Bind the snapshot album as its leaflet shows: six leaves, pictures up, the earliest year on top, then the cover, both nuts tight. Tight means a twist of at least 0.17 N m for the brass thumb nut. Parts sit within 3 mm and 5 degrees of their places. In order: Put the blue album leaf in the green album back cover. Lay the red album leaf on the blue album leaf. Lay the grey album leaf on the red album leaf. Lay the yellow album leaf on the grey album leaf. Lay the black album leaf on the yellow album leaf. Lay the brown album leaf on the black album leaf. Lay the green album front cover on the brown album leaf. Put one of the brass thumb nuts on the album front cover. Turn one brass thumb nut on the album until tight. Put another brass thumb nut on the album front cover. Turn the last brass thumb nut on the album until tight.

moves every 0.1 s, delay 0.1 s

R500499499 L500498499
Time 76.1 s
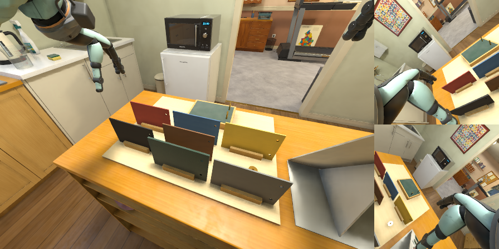C541 R557512303500600500511500599081t513490603i518589604m503590605e612505249 L454536337500600500489500401081t513510603i518411604m503410605e392530288 E506528

E509502
E532508
R500498498 E565517
E597525
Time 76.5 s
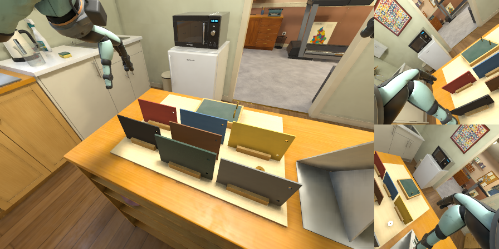C542 R562512299500600500518500598081t513490603i518589604m503590605e613505241 L461536341500600500482500402081t513510603i518411604m503410605e397529296 E511529

E621531
E633534
E631534
E614529
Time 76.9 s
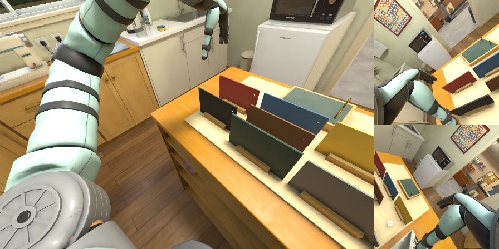C546 R587511260500600500564500577081t513490603i518589604m503590605e603504185 L520534347500600500436500423081t513510603i518411604m503410605e442528339 E541536

E585522
L499499499 E550513
hold
hold
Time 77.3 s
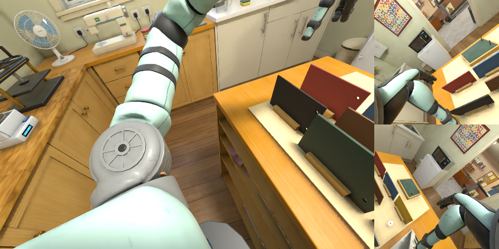C547 R591510228500600500587500549081t513490603i518589604m503590605e579504152 L560534332500600500413500451081t513510603i518411604m503410605e484528354 E562542

hold
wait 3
E497499
E483495
E456488
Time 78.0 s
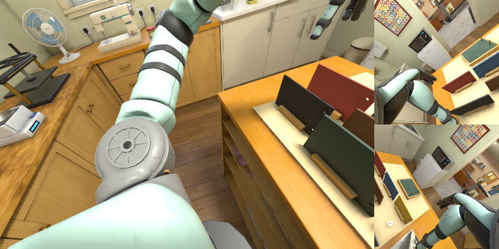C547 R591510228500600500587500549081t513490603i518589604m503590605e579504152 L560534332500600500413500451081t513510603i518411604m503410605e484528354 E562542

E424480
E394472
E370466
E356462
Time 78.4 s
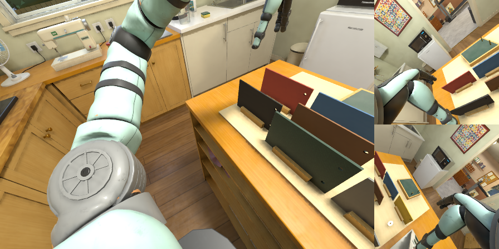C546 R589511252500600500571500571081t513490603i518589604m503590605e598504176 L531534344500600500429500429081t513510603i518411604m503410605e452528345 E546538

E353461
E361463
E379468
E406475
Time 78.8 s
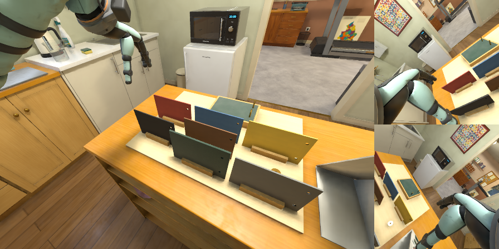C541 R561512299500600500516500599081t513490603i518589604m503590605e613505243 L460536340500600500484500401081t513510603i518411604m503410605e395530294 E510528

E440485
hold
hold
hold
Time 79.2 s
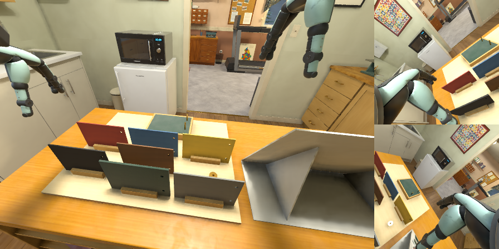C537 R536514315500600500484500599081t513490603i518589604m503590605e603507277 L427537321500600500516500401081t513510603i518411604m503410605e381531258 E491523

hold
hold
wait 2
B500502499
B500508498
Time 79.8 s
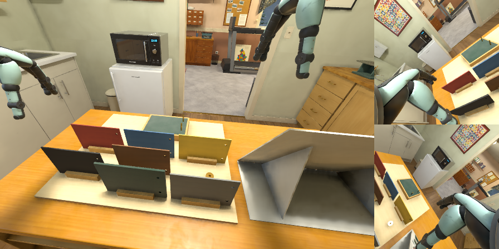C536 R535514315500600500483500599081t513490603i518589604m503590605e602507279 L426538320500600500517500401081t513510603i518411604m503410605e380531256 E490523

B499515496
B499522493
B499529491
B499535489
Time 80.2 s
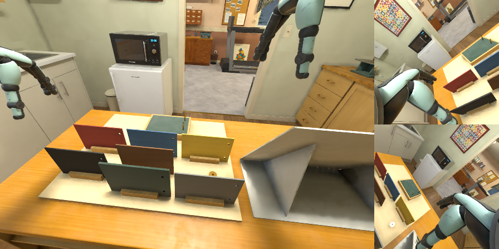C536 R535514315500600500483500599081t513490603i518589604m503590605e601507279 L426537320500600500517500401081t513510603i518411604m503410605e379531256 E490523

B499541487
B499547485
B499553484
B498557483
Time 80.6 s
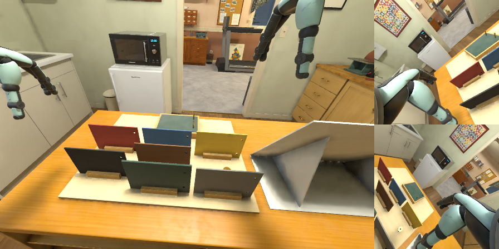C536 R535514315500600500483500599081t513490603i518589604m503590605e599507277 L426537320500600500517500401081t513510603i518411604m503410605e377531256 E490523

B498560481
B499564480
B499567479
B498569479
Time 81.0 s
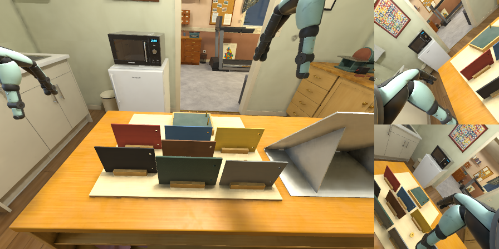C536 R535514315500600500483500599081t513490603i518589604m503590605e602507279 L426537320500600500517500401081t513510603i518411604m503410605e380531256 E490523

B498570479
B499571478
B499570478
B499569479
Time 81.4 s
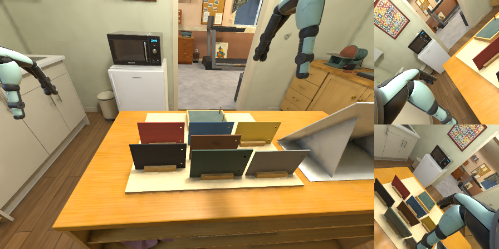C536 R535514315500600500483500599081t513490603i518589604m503590605e603507279 L426537320500600500517500401081t513510603i518411604m503410605e381531256 E490523

B498567479
B498565480
B499562481
B499558482
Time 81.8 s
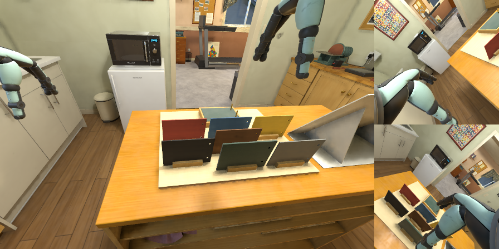C536 R535514315500600500483500599081t513490603i518589604m503590605e603507279 L426538320500600500517500401081t513510603i518411604m503410605e381531256 E490523

B499554483
B499549485
B499544486
B499538488
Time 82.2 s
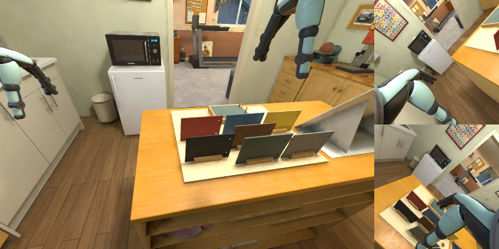C536 R535514315500600500483500599081t513490603i518589604m503590605e602507278 L426538320500600500517500401081t513510603i518411604m503410605e379531257 E490523

B499531490
B499524493
B499518495
B499511497
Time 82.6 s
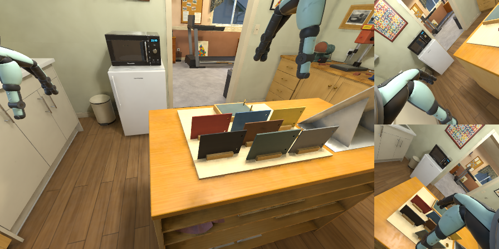C536 R536514315500600500483500599081t513490603i518589604m503590605e604507279 L427538320500600500517500401081t513510603i518411604m503410605e382531257 E490523

R502499499 B500504498
B500503497
B500507493
B501512489
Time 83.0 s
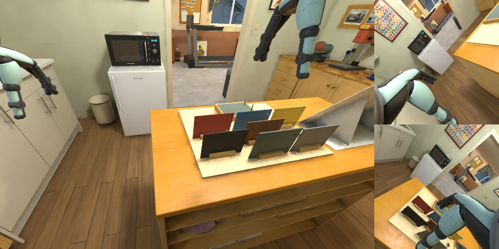C536 R535514315500600500483500599081t513490603i518589604m503590605e603507279 L426538320500600500517500401081t513510603i518411604m503410605e381531256 E490523

B501517485
B501522480
B502527475
B502532471
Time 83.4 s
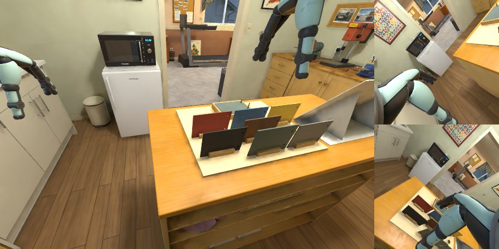C536 R535514315500600500483500599081t513490603i518589604m503590605e602507278 L426537320500600500517500401081t513510603i518411604m503410605e379531257 E490523

B502537468
B503541464
B504545460
B504548457
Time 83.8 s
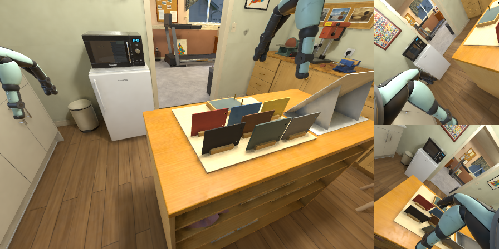C536 R535514315500600500483500599081t513490603i518589604m503590605e601507277 L426537320500600500517500401081t513510603i518411604m503410605e378531258 E490523

B504552454
B504556450
B505559447
B506561445
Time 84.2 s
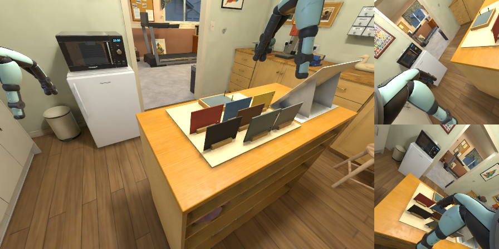C536 R535514315500600500483500599081t513490603i518589604m503590605e600507277 L426537320500600500517500401081t513510603i518411604m503410605e378531259 E490523

B506564443
B506566441
B506568439
B506570438
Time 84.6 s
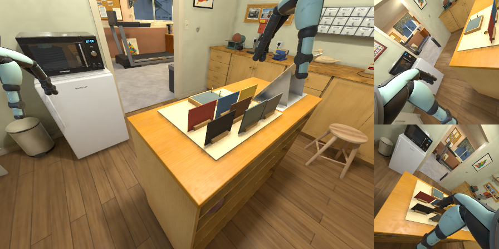C536 R535514315500600500483500599081t513490603i518589604m503590605e602507279 L426538321500600500517500401081t513510603i518411604m503410605e380531257 E490523

B507571436
B507572436
B507573435
B507572435
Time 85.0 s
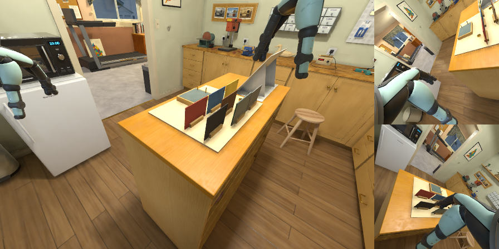C536 R535514316500600500483500599081t513490603i518589604m503590605e602507279 L426537321500600500517500401081t513510603i518411604m503410605e380531257 E490523

B507572435
B507572436
B507571437
B507570437
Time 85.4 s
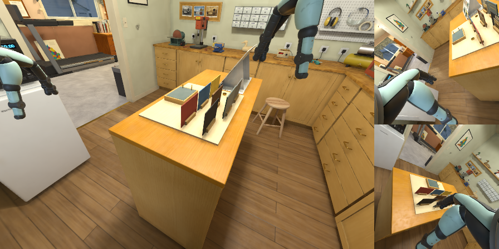C536 R535514315500600500483500599081t513490603i518589604m503590605e601507276 L426538321500600500517500401081t513510603i518411604m503410605e378531259 E490523

B506569438
B506567441
B506564443
B506562445
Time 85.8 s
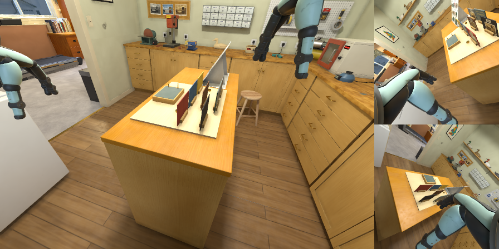C536 R535514315500600500483500599081t513490603i518589604m503590605e601507277 L426538321500600500517500401081t513510603i518411604m503410605e379531259 E490523

B505559447
B505556450
B504553453
B504549456
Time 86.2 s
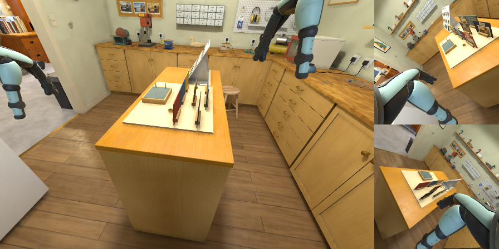C536 R535514315500600500483500599081t513490603i518589604m503590605e601507277 L426538321500600500517500401081t513510603i518411604m503410605e379531258 E490523

B504545459
B503541463
B502537467
B502533471
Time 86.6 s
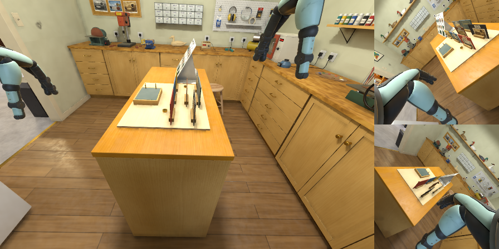C536 R535514315500600500483500599081t513490603i518589604m503590605e602507277 L426538320500600500517500401081t513510603i518411604m503410605e380531257 E490523

B502528475
B501523479
B501518484
B501514488
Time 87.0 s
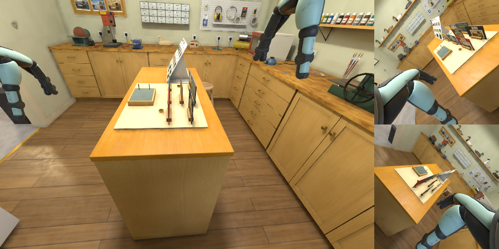C536 R535514315500600500483500599081t513490603i518589604m503590605e603507278 L426538320500600500517500401081t513510603i518411604m503410605e381531257 E490523

B500509492
hold
B500502498
B501506495
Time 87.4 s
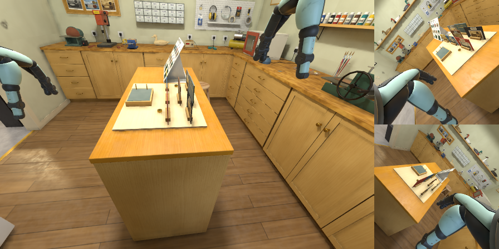C536 R535514315500600500483500599081t513490603i518589604m503590605e603507279 L426538320500600500517500401081t513510603i518411604m503410605e381531256 E490523

B501511490
B501517485
B501522481
B501526477
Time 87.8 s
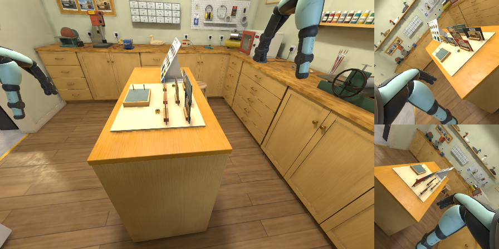C536 R535514315500600500483500599081t513490603i518589604m503590605e601507278 L426537320500600500517500401081t513510603i518411604m503410605e379531257 E490523

B502531472
B503536468
B503540464
B503544461
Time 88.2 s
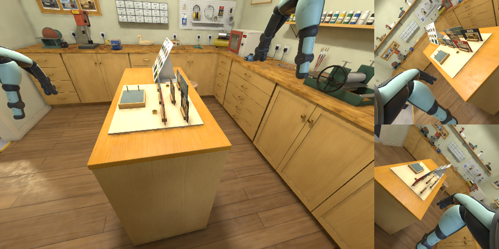C536 R535514315500600500483500599081t513490603i518589604m503590605e602507279 L426537320500600500517500401081t513510603i518411604m503410605e380531256 E490523

B503548458
B504551454
B505555451
B505558448
